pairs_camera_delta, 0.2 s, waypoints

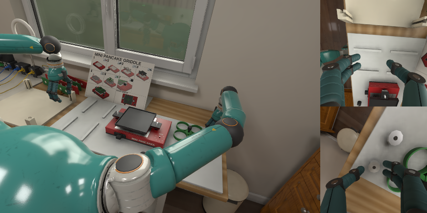R 292 133 908, -10 82 56, -93 11 -34, 41, tips 0 -30 145, 12 29 147, -12 28 147. L -464 -54 808, -11 82 56, 26 -52 81, 59, tips 0 39 145, 12 -38 147, -12 -37 147. Base. Camera 636, 11 -82 -56

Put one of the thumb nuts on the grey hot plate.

R: position x=-1 y=+8 z=+5 rotation rx=+0.0 ry=+0.1 rz=+0.1 grip=-9 thumb thumb_x=+0 thumb_y=+6 thumb_z=-1 index index_x=+0 index_y=-5 index_z=-1 middle middle_x=+0 middle_y=-5 middle_z=-1 | L: position x=+0 y=+0 z=+0 grip=+1 thumb thumb_x=+0 thumb_y=+0 thumb_z=+0 index index_x=+0 index_y=+0 index_z=+0 middle middle_x=+0 middle_y=+0 middle_z=+0 | base forward=+0 left=+0 turn_left=+0.0
